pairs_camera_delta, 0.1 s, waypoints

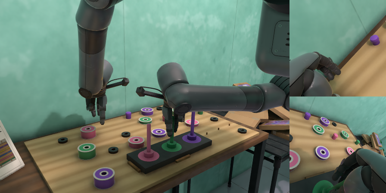R 84 107 818, 0 95 31, 27 -30 92, 17, tips 17 30 123, 25 63 125, 6 63 124, -13 41 60. L -172 75 958, -1 95 31, 41 29 -87, 67, tips 17 -5 124, 27 -88 125, 6 -88 125, -13 -40 66. Camera 447, 0 -95 -31

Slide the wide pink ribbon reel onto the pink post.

R: position x=+0 y=+0 z=+0 rotation rx=+0.0 ry=-22.2 rz=-7.1 grip=-1 thumb thumb_x=+0 thumb_y=+0 thumb_z=+0 index index_x=+0 index_y=+1 index_z=+0 middle middle_x=+0 middle_y=+0 middle_z=+1 ring ring_x=+0 ring_y=-1 ring_z=+6 | L: position x=+1 y=-1 z=-1 rotation rx=-0.2 ry=+0.2 rz=+0.2 grip=+1 thumb thumb_x=+0 thumb_y=+0 thumb_z=+0 index index_x=+0 index_y=-1 index_z=+0 middle middle_x=+0 middle_y=+0 middle_z=+0 ring ring_x=+0 ring_y=-1 ring_z=-1
